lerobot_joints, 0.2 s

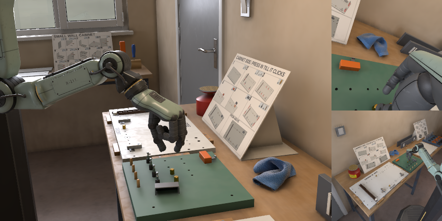R joints -22 -8 118 -7 -71 11, 499 167 78, 5 2 -100, 98 20 6, 11, tips 20 35 148, 21 77 150, 8 53 89, -13 49 79. Torso joints 733. Base. Camera 1021 -616 457, -54 79 -28, 83 55 -4
{"j1.pos": -22.1, "j2.pos": -8.1, "j3.pos": 118.4, "j4.pos": -6.5, "j5.pos": -70.5, "j6.pos": 10.6, "grip.pos": 9, "thumb_x.pos": 19.7, "thumb_y.pos": 35.1, "thumb_z.pos": 148.2, "index_x.pos": 20.7, "index_y.pos": 77.0, "index_z.pos": 150.3, "middle_x.pos": 8.2, "middle_y.pos": 52.6, "middle_z.pos": 89.4, "ring_x.pos": -13.5, "ring_y.pos": 48.7, "ring_z.pos": 79.4, "t1.pos": 732.8, "forward.pos": 0.0, "left.pos": 0.0, "turn_left.pos": 0.0}

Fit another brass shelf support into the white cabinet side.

{"j1.pos": -20.1, "j2.pos": -7.7, "j3.pos": 116.3, "j4.pos": -5.6, "j5.pos": -68.3, "j6.pos": 8.7, "grip.pos": 9, "thumb_x.pos": 19.7, "thumb_y.pos": 35.1, "thumb_z.pos": 148.2, "index_x.pos": 20.5, "index_y.pos": 77.7, "index_z.pos": 149.6, "middle_x.pos": 8.2, "middle_y.pos": 52.5, "middle_z.pos": 89.0, "ring_x.pos": -13.5, "ring_y.pos": 48.7, "ring_z.pos": 79.5, "t1.pos": 732.8, "forward.pos": 0.0, "left.pos": 0.0, "turn_left.pos": 0.0}
